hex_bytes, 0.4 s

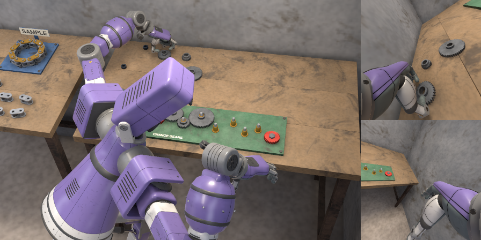R 125 1083 735, 0 100 0, 88 0 47, 96, tips 15 -12 123, 21 106 124, 4 106 125, -13 107 122. L -160 1366 1663, 0 100 0, -98 0 -21, 25, tips 16 -19 106, 16 -75 108, 6 -43 74, -10 -41 66. Base. Camera 1390, -5 74 67, 100 6 0

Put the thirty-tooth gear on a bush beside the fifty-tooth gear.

800800800800800800000800800800800800800800800800800800800803801892800800800E668077CD7EE8148517EA7F97FC7ED80180B7F2800800800
